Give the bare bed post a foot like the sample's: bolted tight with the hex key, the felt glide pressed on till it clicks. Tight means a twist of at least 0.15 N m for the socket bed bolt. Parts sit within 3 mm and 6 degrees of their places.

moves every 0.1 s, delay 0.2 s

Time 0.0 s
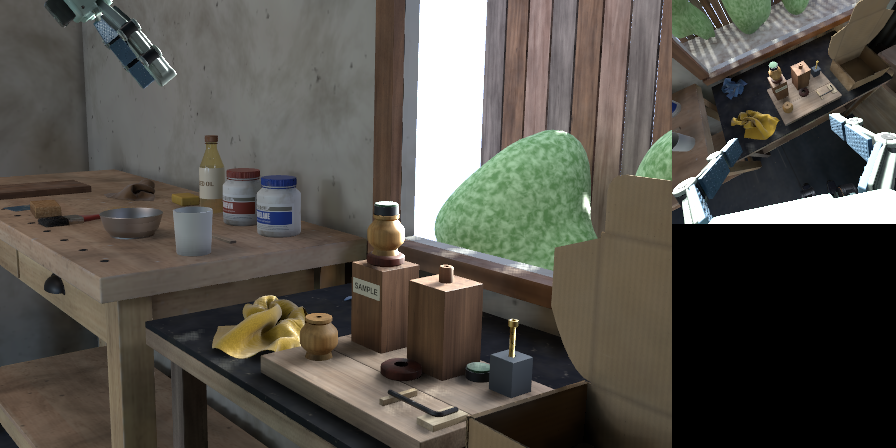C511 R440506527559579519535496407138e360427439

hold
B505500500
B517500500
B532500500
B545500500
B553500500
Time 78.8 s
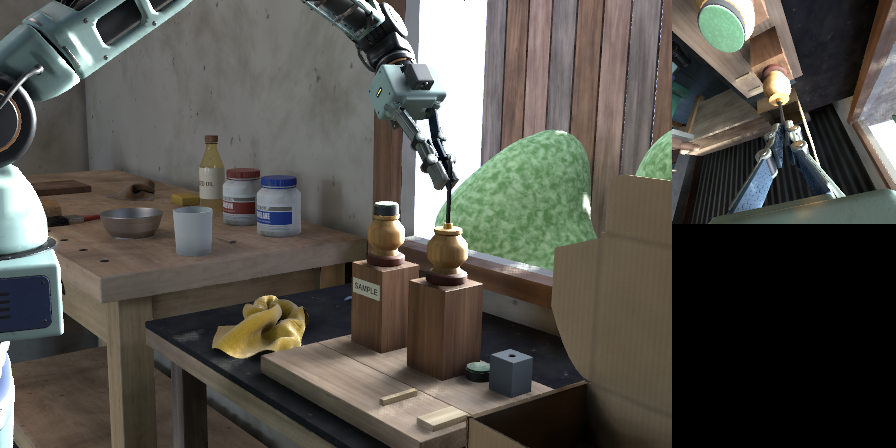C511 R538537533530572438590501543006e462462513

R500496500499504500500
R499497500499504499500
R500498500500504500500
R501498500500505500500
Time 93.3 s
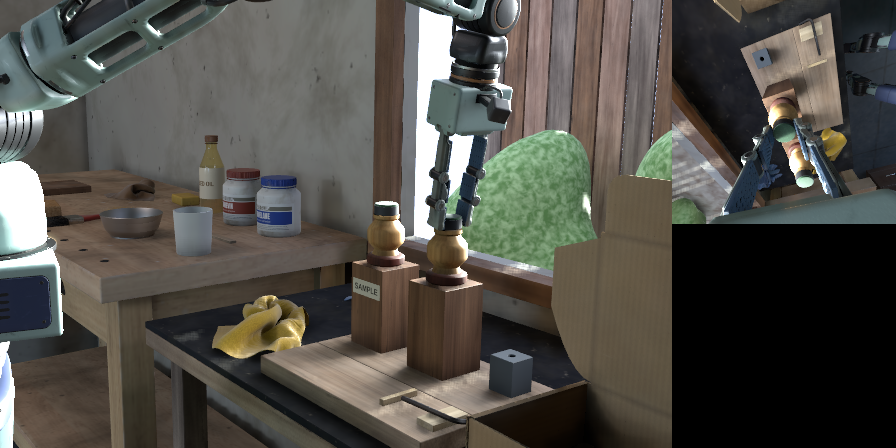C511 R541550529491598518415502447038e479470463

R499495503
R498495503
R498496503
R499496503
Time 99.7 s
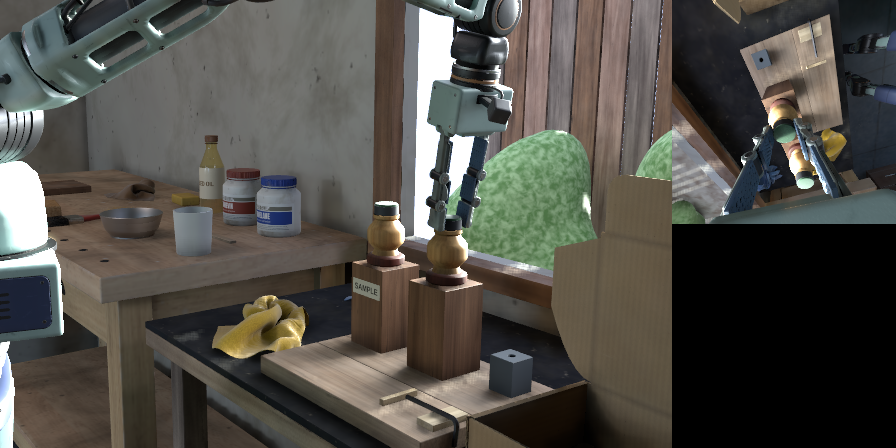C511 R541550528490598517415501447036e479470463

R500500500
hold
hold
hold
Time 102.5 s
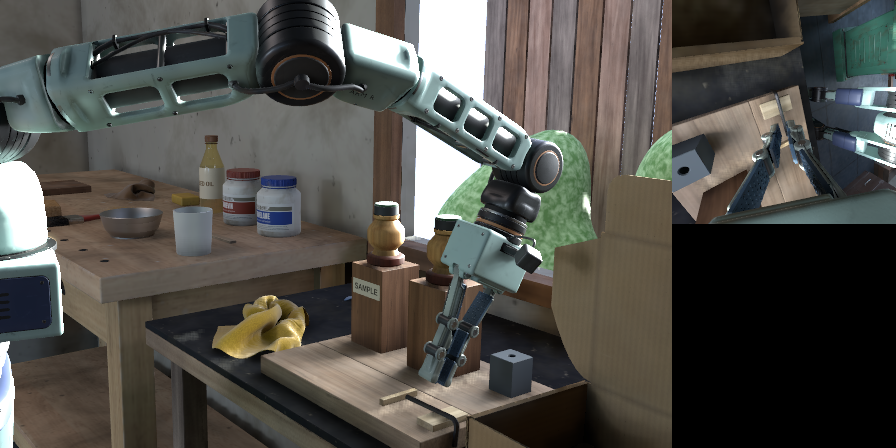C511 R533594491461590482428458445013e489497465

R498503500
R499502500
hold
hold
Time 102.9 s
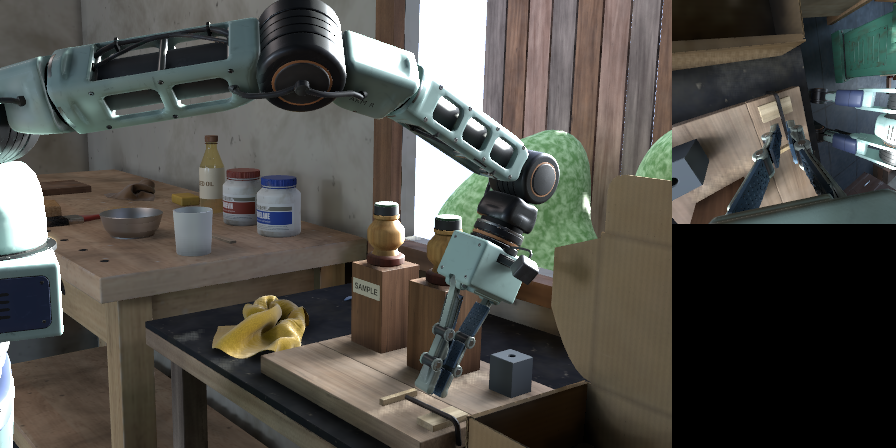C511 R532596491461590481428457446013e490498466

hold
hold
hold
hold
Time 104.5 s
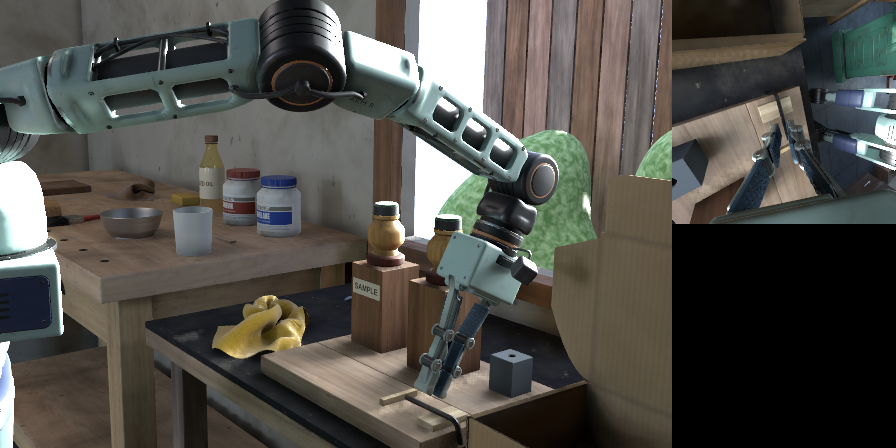C511 R532597491461590481428457446013e490498466

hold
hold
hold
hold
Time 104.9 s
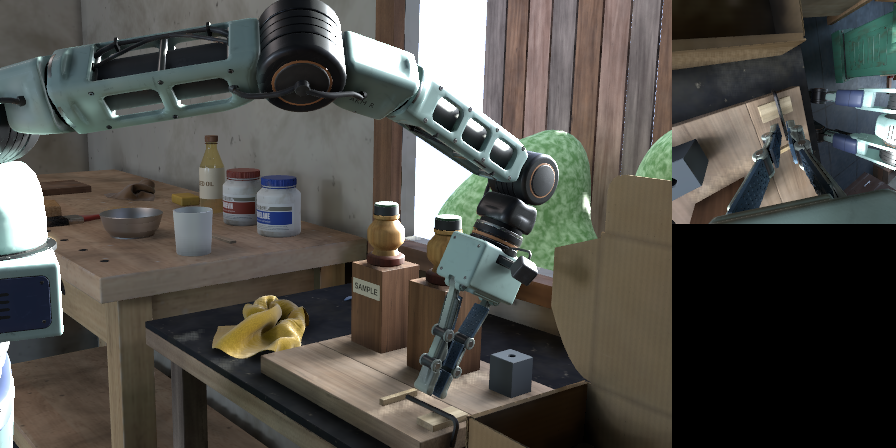C511 R532597491461590481428457446013e490498466

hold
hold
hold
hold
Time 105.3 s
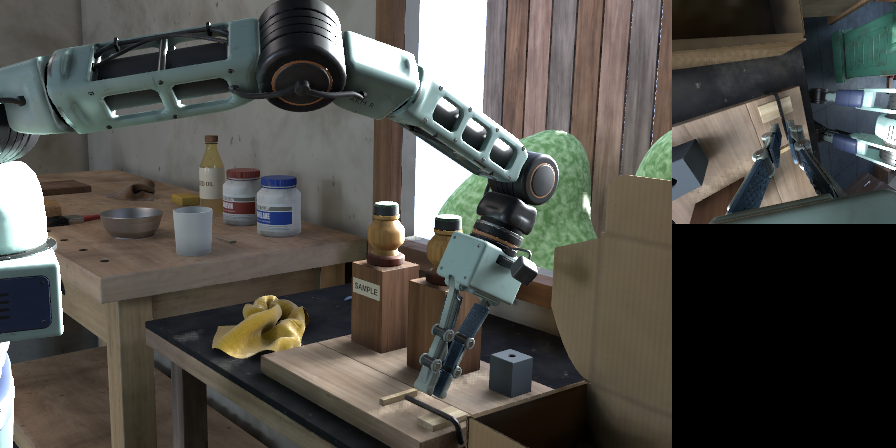C511 R532597491461590481428457446013e490498466

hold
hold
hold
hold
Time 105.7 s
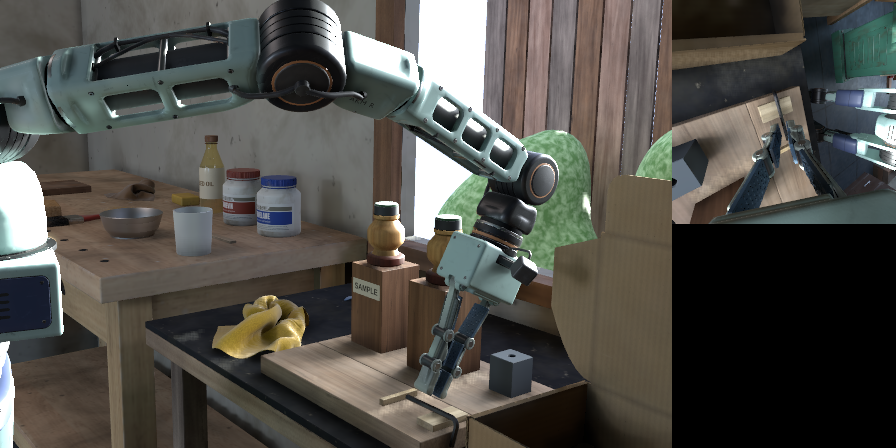C511 R532597491461590481428457446013e490498466

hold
R500500500500500500503
R499502499501501498500
R497505497503502497500
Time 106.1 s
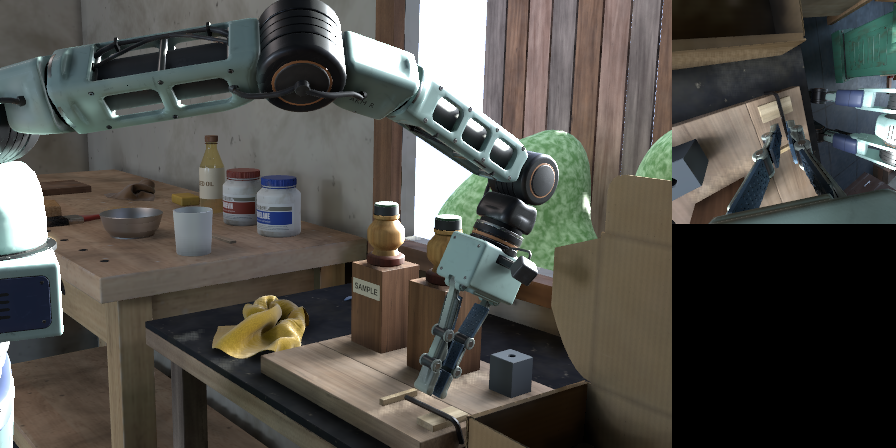C511 R532597491461590481428457446013e490498466

R496507497503502497500
R497508498502501497500
R497507499
R497506498
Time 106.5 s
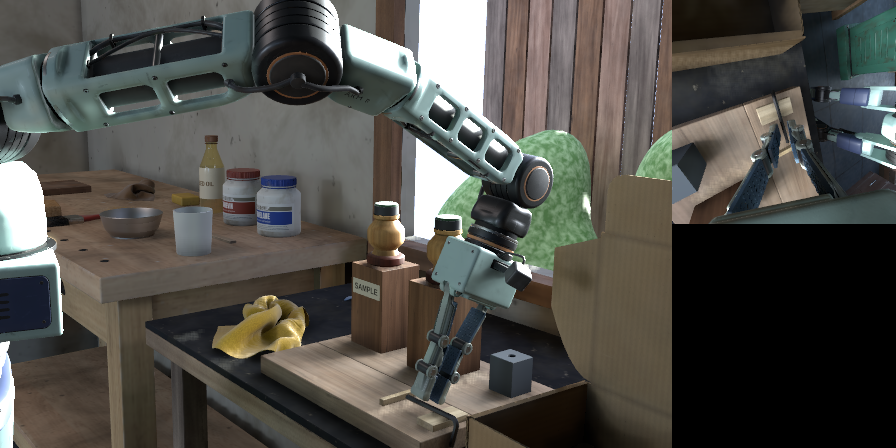C511 R531598490463592484426461446016e489495462

R498504499
R500502500
hold
R500500500500500500484
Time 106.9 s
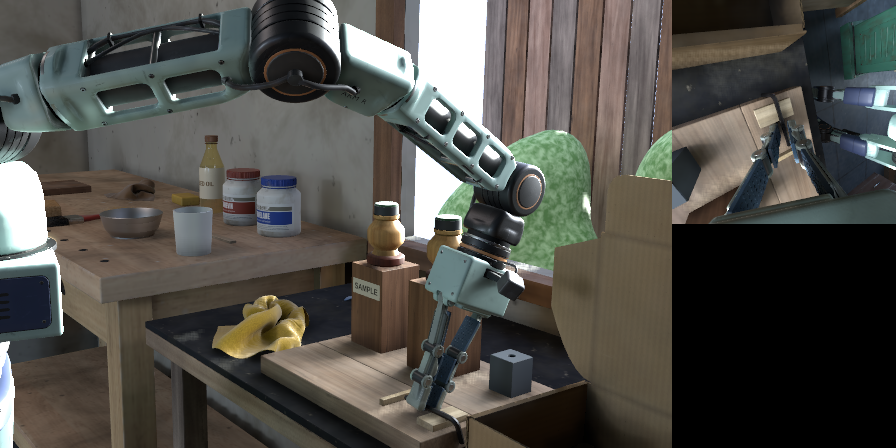C511 R529601490465592485425463446016e489495460

hold
hold
hold
hold
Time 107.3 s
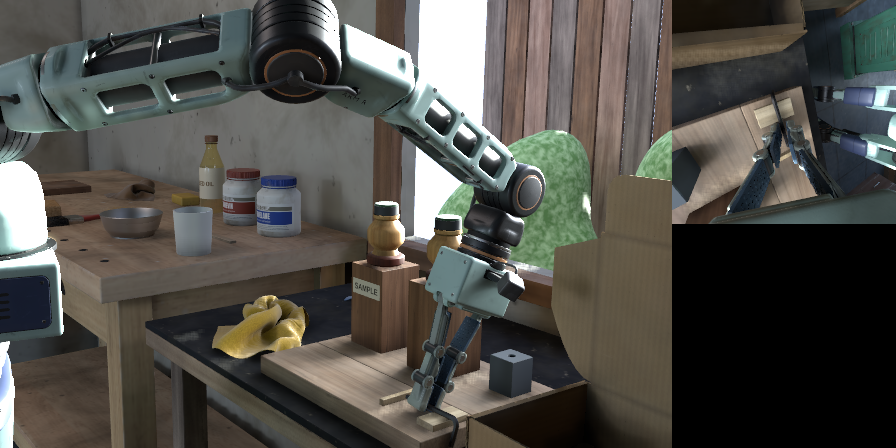C511 R529601490465592485425463446007e489495460

hold
hold
hold
R501494499501500499500
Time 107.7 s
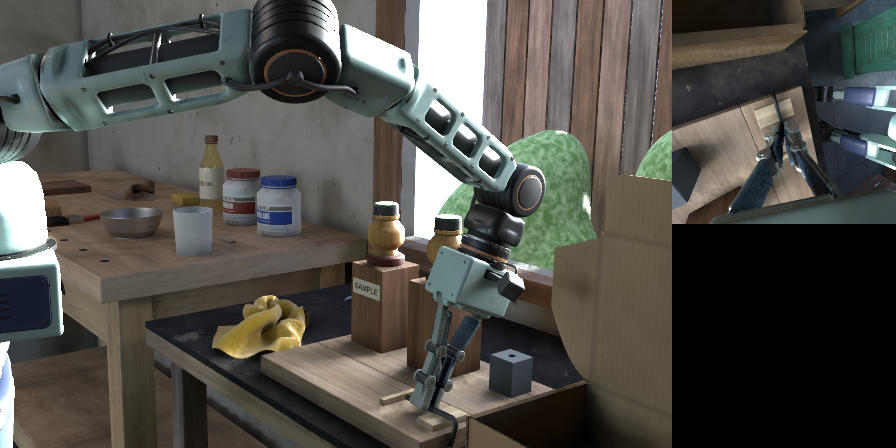C511 R529601490465592485425463446005e489495460

R502488499503500498500
R502484498508499493500
R501484499513499488500e482470460
R499483499516499485500e475468452
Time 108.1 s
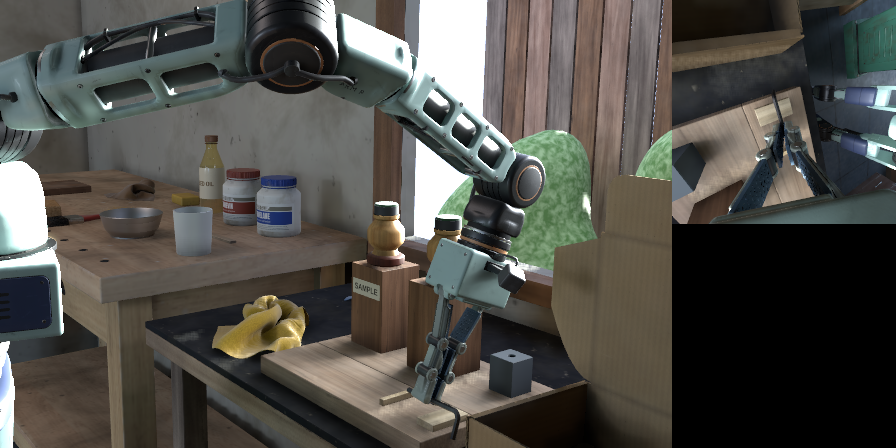C511 R530598489468594488424467444005e488493458

R497484499517498484500e470470451
R495486500517498483500
R493488501518498482500
R491492502517498482500
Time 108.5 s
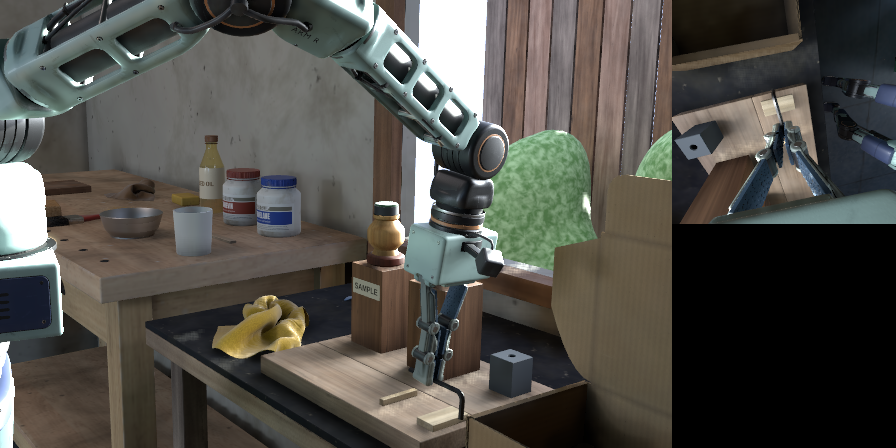C511 R529591489491599510422499438005e477479440

R490496502516498482500
R490500502516498481500
R490503502516498480500
R491506502515499480500
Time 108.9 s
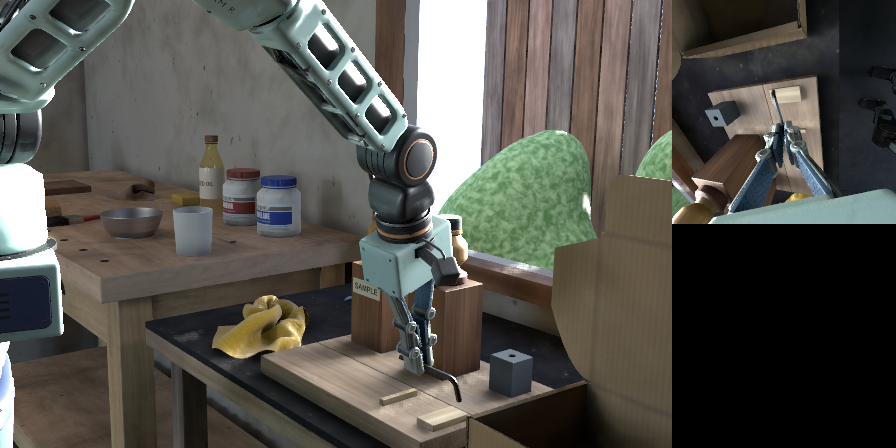C511 R525589490518593533428535440005e462471422

R491508504515499481500
R491510505515498481500e510501509
R493510502514499480500e512519497
R496510500512501481500
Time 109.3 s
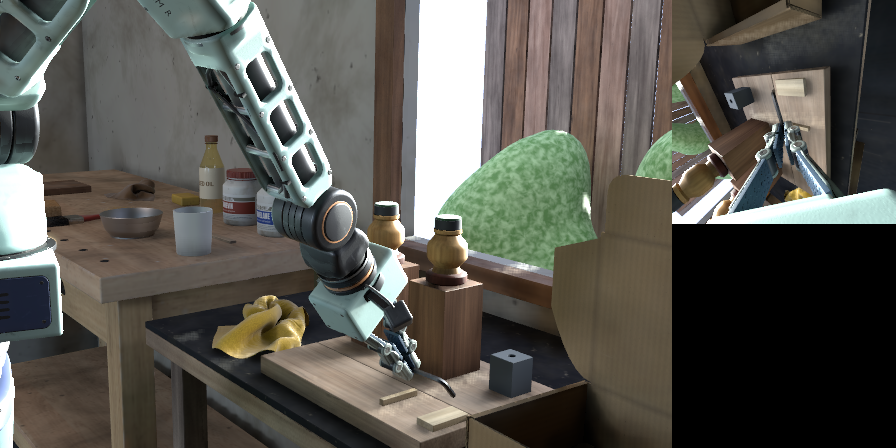C511 R520592491542573553445567450005e456469417

R497510500510501484500
R499509501508501488500
R500507501506500491500
R500505500504500494500
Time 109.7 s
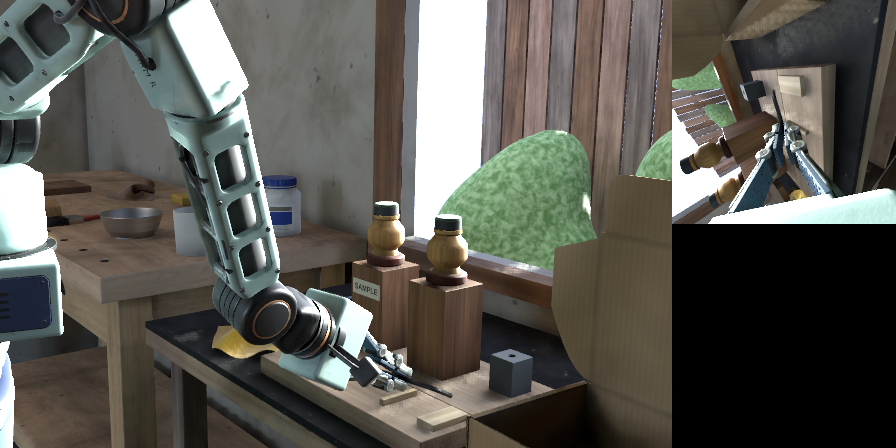C511 R518596491558550564466586463005e460481412

R500503500502500497500
R500502500501500498500
hold
hold
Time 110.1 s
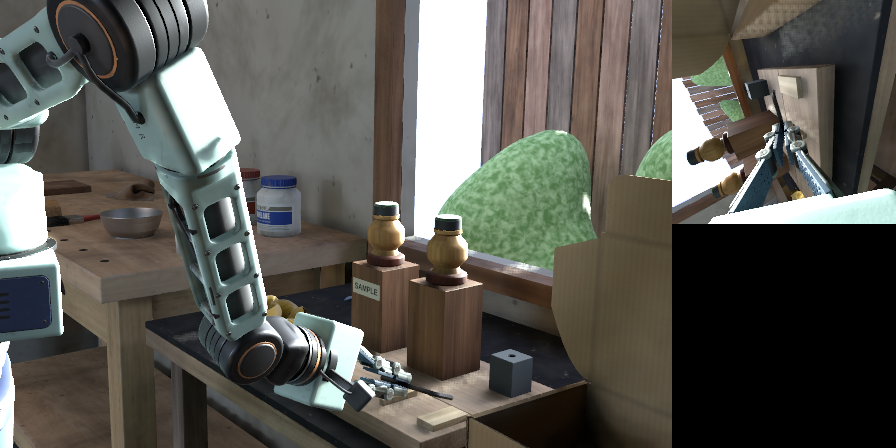C511 R518598491562542566473591468005e459491407

hold
R500504500501500500500
R500507500501500501500
R500507499501500501500
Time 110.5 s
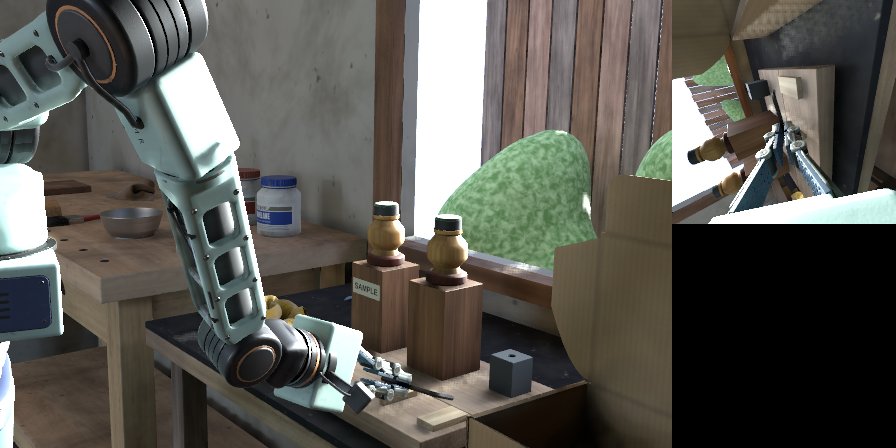C511 R519598491563541566473591468005e459492407

R500505500501499501510
R500503500501500501507
R500501500500500500500
hold
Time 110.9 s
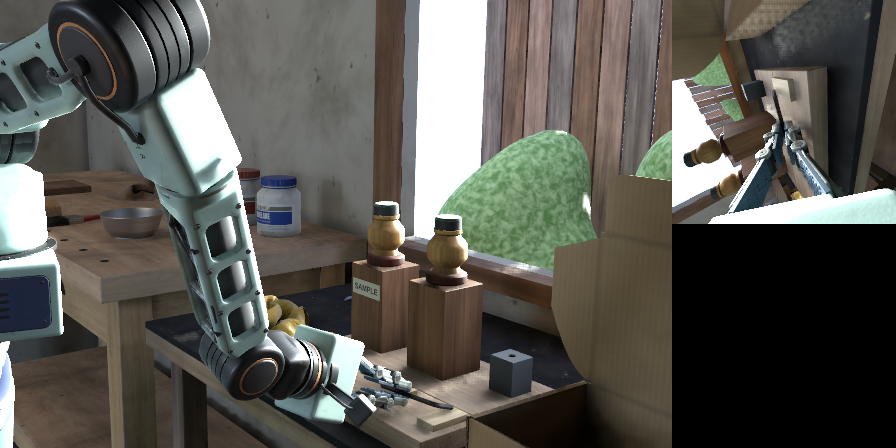C511 R519601491562541567472591470010e460495407

R500500500499500501500
R500500500497500503500
R500499501494500506500
R500499501491501509500
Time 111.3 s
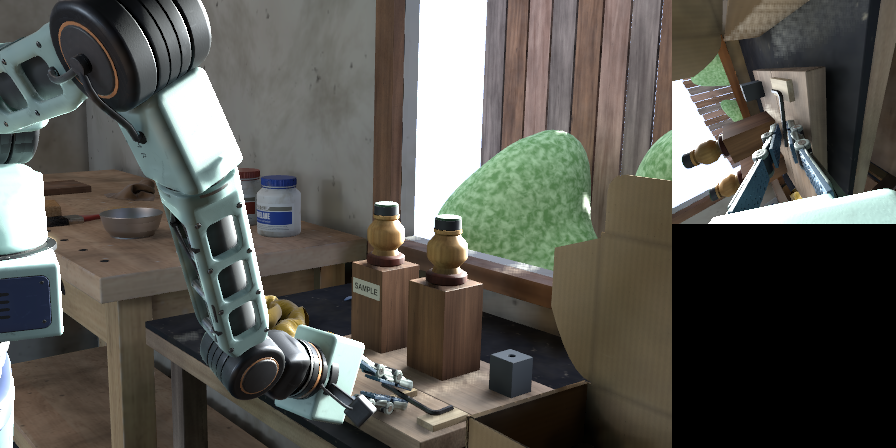C511 R518601491561543567471591469013e460495407

R501499501490501511500
R501499501489500512500
R501499501489500511500
R501500501489501511500
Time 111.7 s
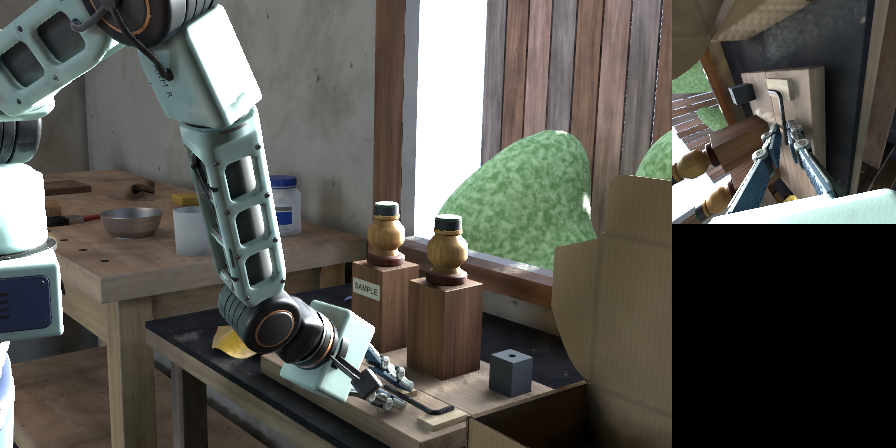C511 R519601491555559560459581458013e463483414

R500500501489501512500
R501500501490500511500
R501500501490500510500
R501500501492500508500
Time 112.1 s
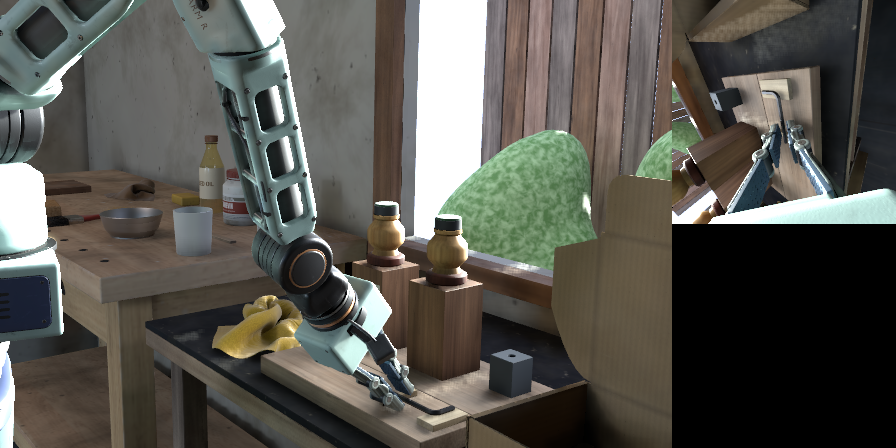C511 R519601492543576548446565446013e466470428

R501500501495500505500
R500500500497500503500
R500500500499501501500
R500500500
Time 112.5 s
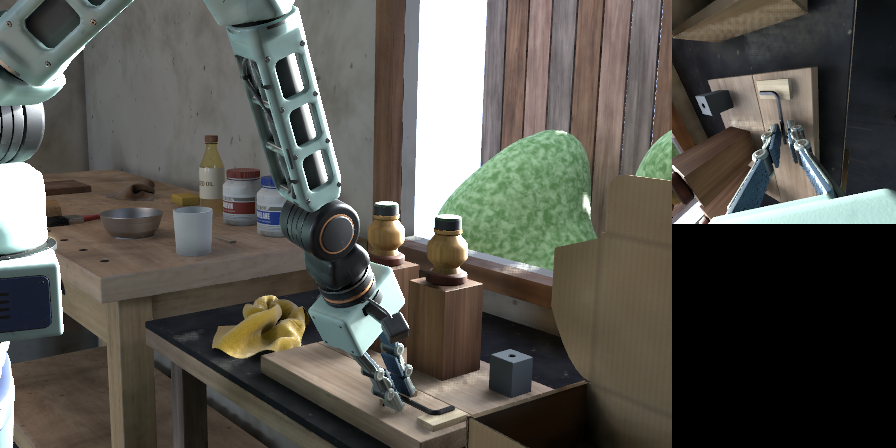C511 R519601492535585540440553441013e467464436

hold
R499499499
R497492496
R494482493500499500526
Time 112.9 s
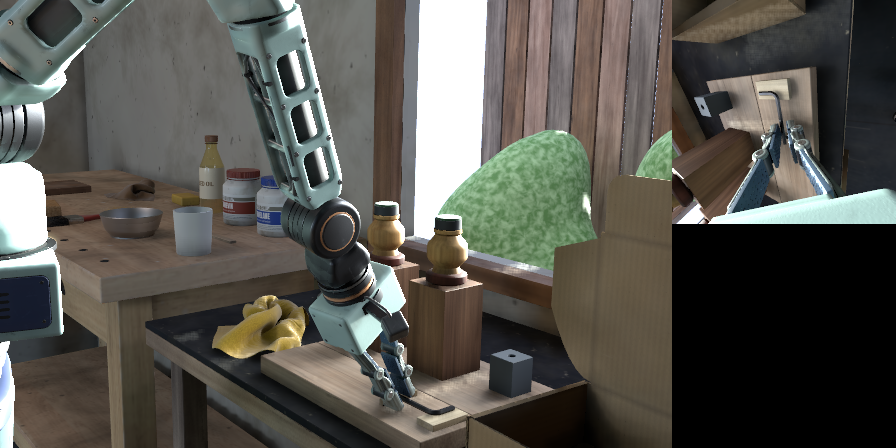C511 R519601492535585540439553441013e467463438

R492469490
R492458489500500500540
R492451489500500500539
R492449490501500500500
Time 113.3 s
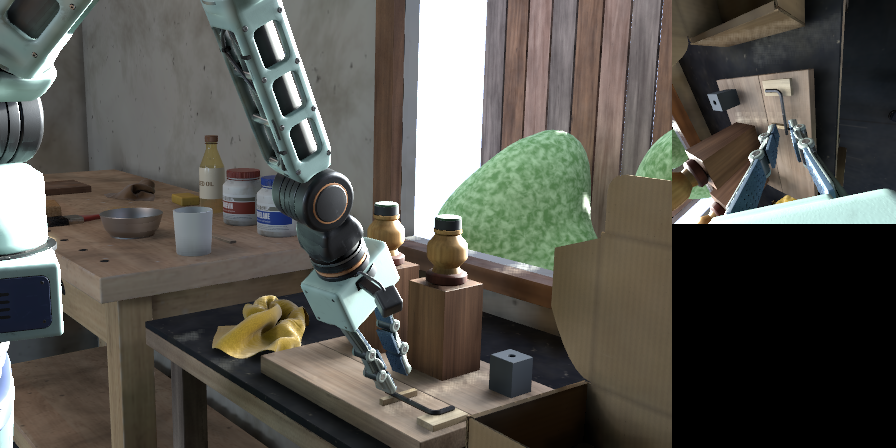C511 R516591489535585540439552440026e459459432

R493454491
R494462493e463494481
R496474495e475496489
R498483497e484499491
